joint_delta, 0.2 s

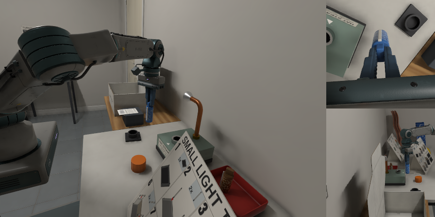R joints 55 58 91 91 -58 91 6, 576 -65 226, -1 0 -100, -50 87 0, 11. Torso joints 456. Camera 330 -661 462, 43 82 -38, 90 -44 7

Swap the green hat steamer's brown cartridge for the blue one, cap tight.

R495503454413495504562489
